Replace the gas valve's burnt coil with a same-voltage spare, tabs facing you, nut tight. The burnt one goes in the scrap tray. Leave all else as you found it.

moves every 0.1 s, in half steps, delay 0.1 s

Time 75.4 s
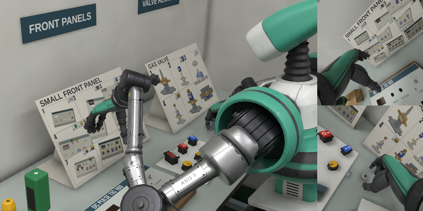C524 R564686611498600500416498555033t515513624i515580626m507544574r490540566l479540559e667612602 L471645515500600501578500438096t515512623i521394624m504394625r487393622l472396602e498646431

R500508500t500506500i500494500
R497520499t500511500i500489500
R499524498t500512500i500488500
R500522500t499510500i500487500
R500512500501500502500t500509500i500494500
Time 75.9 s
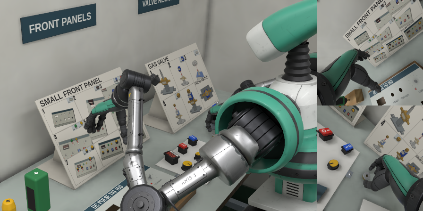C524 R564689611498600500416498555020t515522624i515571626m507544574r490540566l479540559e666612603 L471645515500600501578500438096t515512623i521394624m504394625r487393622l472396602e498646431

Rt500503500i500495500
Ri501495498
Rt501506498i502489497m500500498r500500498l500500498
Rt501512496i502485495m500500497r500500497
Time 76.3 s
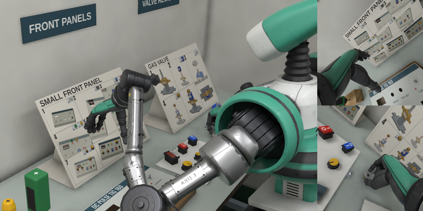C524 R564690611497600501416497555013t515526625i515566626m507544574r490540566l479540559e666612603 L471645515500600501578500438096t515512623i521394624m504394625r487393622l472396602e498646431

Rt502514496m500500497l501500497
Rt502515496i502486496m500500497r500500497
Rm500500497r500500497l501501498
Rm500500497r500500497l500500498
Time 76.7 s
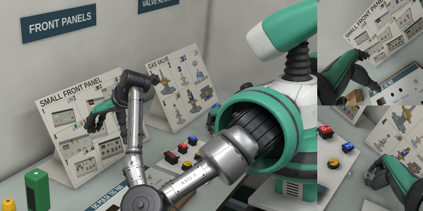C524 R564690611497600500416498555012t515526624i515563625m507544571r490540563l479540556e666612603 L471645515500600501578500438096t515512623i521394624m504394625r487393622l472396602e498646431

Rm500500497r500500497l500500498
hold
R500494500m500500497r500501497l500501498
R500488500
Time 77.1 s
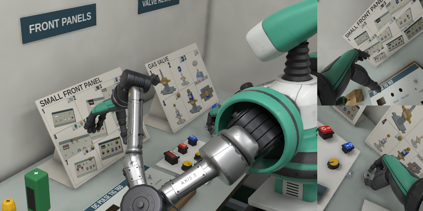C524 R564690611497600500416498555012t515527624i515564625m507544567r490540559l479540554e666612603 L471645515500600501578500438096t515512623i521394624m504394625r487393622l472396602e498646431

R500482500m500500497l500501498
R501478504t501511497i502489496m500501498r499501499
R501458516
R503438529
